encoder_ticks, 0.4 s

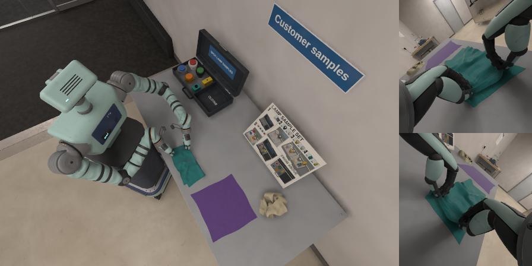R joints 35 -1 -69 96 37 -136 156, 347 85 16, 13 16 -98, 87 -48 4, 0, tips 13 37 102, 18 47 105, 4 48 104. L joints 19 41 -29 107 78 -69 12, 415 148 17, -12 -17 -98, -69 72 -4, 0, tips 14 -36 103, 18 -47 104, 4 -46 104. Torso joints 296. Base. Camera 696 -250 1207, -18 40 -90, 93 37 -2
2444,2031,1266,3138,2470,500,3829,0,13,37,102,18,47,105,4,48,104,2269,2512,1714,3262,2936,1260,2182,0,14,-36,103,18,-47,104,4,-46,104,296,0,0,2048

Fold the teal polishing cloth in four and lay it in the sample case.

2460,2031,1245,3144,2513,466,3877,22,13,22,104,18,56,105,3,56,105,2257,2526,1721,3279,2944,1260,2182,22,13,-22,105,18,-56,105,4,-56,105,296,0,0,2048
